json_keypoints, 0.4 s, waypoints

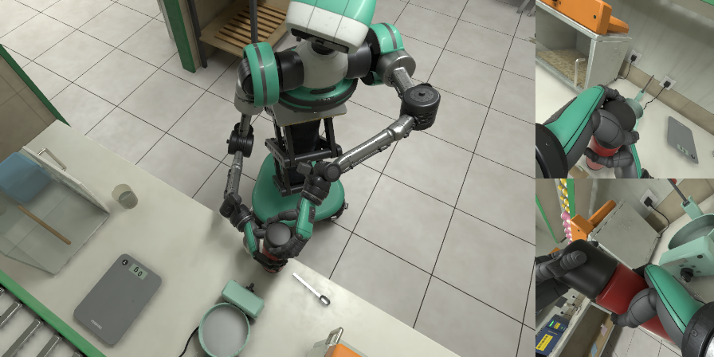R 573 -256 145, 47 88 -1, 88 -47 -1, 49, tips 16 8 124, 21 75 125, 4 69 125, -13 74 122, -28 91 108. L 561 -295 247, 3 -86 -51, -100 -2 -1, 53, tips 18 -12 126, 21 -78 125, 4 -83 126, -12 -88 122, -28 -86 109. Camera 816 -366 1022, -48 12 -87, 24 97 0
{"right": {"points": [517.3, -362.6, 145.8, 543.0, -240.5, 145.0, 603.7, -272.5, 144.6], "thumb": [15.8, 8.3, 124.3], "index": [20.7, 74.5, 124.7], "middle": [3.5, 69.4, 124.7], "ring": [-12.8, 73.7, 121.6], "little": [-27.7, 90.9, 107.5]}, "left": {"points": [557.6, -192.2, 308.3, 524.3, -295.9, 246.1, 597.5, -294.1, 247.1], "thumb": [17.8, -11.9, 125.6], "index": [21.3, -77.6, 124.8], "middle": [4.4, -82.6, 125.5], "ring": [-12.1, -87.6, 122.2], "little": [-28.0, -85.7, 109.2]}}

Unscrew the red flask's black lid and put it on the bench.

{"right": {"points": [499.2, -352.6, 144.1, 560.2, -245.9, 143.8, 599.4, -281.5, 143.0], "thumb": [17.6, 41.5, 120.9], "index": [20.4, 56.4, 121.5], "middle": [4.0, 63.5, 122.5], "ring": [-12.3, 67.5, 120.4], "little": [-28.3, 89.3, 108.1]}, "left": {"points": [534.5, -195.1, 306.3, 538.1, -302.0, 244.4, 593.9, -283.6, 243.9], "thumb": [17.0, -39.9, 122.6], "index": [20.1, -57.0, 120.9], "middle": [3.9, -71.0, 123.0], "ring": [-12.6, -83.0, 121.7], "little": [-26.8, -80.2, 110.0]}}
